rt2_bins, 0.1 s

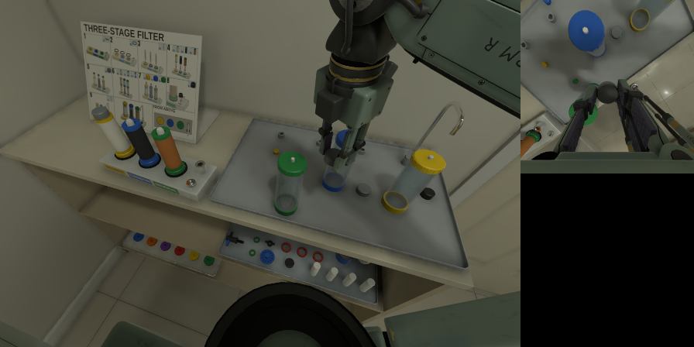R 550 -14 1049, 9 -8 -99, -61 -79 0, 33. Base. Head 18 49. Camera 230 24 1326, 62 20 -75, 31 -95 0

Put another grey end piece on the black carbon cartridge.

0 128 151 132 128 128 128 201 128 128 128 128 128
